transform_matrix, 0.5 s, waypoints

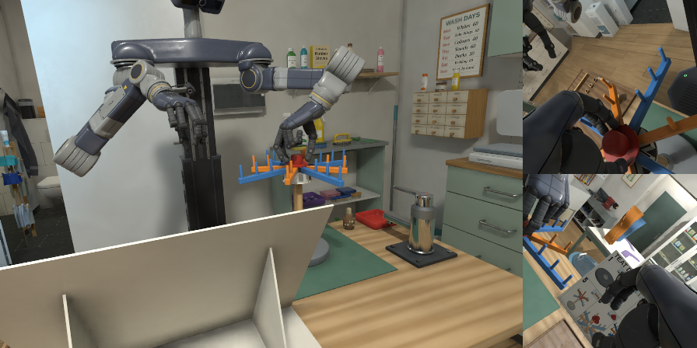R 465 -93 322, 31 9 -95, 85 41 32, 37, tips 15 21 124, 24 72 125, 7 72 125, -10 40 66, -21 39 59. L 507 156 266, -1 1 -100, 44 90 0, 38, tips 15 -21 124, 24 -74 126, 6 -73 126, -10 -41 60, -22 -40 54. Base. Camera 1178 -178 402, -92 32 -23, 34 94 -5
right matrix: -0.420 0.853 0.309 0.465 0.906 0.413 0.093 -0.093 -0.048 0.319 -0.947 0.322; gripper: 0.037; thumb: 0.015 0.021 0.124; index: 0.024 0.072 0.125; middle: 0.007 0.072 0.125; ring: -0.010 0.040 0.066; little: -0.021 0.039 0.059
left matrix: -0.896 0.445 -0.005 0.507 0.445 0.896 0.008 0.156 0.008 0.005 -1.000 0.266; gripper: 0.038; thumb: 0.015 -0.021 0.124; index: 0.024 -0.074 0.126; middle: 0.006 -0.073 0.126; ring: -0.010 -0.041 0.060; little: -0.022 -0.040 0.054
base: 0.000 0.000 0.000

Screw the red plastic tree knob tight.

right matrix: -0.420 0.854 0.309 0.465 0.906 0.412 0.093 -0.092 -0.048 0.319 -0.947 0.322
left matrix: -0.875 -0.484 -0.012 0.505 -0.484 0.875 0.000 0.156 0.010 0.006 -1.000 0.266; gripper: 0.039; thumb: 0.015 -0.020 0.124; index: 0.024 -0.073 0.126; ring: -0.010 -0.040 0.066; little: -0.021 -0.039 0.059
